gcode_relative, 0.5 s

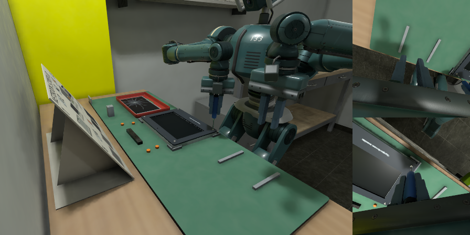R 333 110 110, 0 0 -100, -78 62 0, 17. L 374 360 182, 0 0 -100, 21 -98 0, 22. Base. Camera 793 647 392, -44 -80 -41, -88 48 2

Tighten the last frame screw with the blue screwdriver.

T1 G91 G1 X-0.3 Y0.9 Z11.3 A0.0 B0.0 C0.2 S0.3
